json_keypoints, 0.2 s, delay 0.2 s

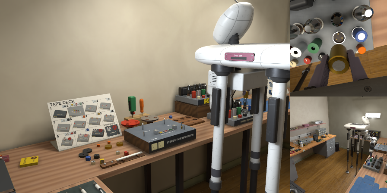R 509 -627 205, 0 0 -100, -5 -100 0, 34. Base. Camera -645 1096 610, 80 -56 -21, -57 -82 -3
{"arm": {"points": [509.4, -627.0, 324.5, 510.6, -600.4, 204.5, 507.9, -654.0, 204.6]}, "base": [0.0, 0.0, 0.000]}

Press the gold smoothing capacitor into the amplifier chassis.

{"arm": {"points": [509.4, -627.3, 309.4, 510.3, -605.6, 189.4, 508.1, -649.2, 189.4]}, "base": [0.0, -0.3, 0.000]}
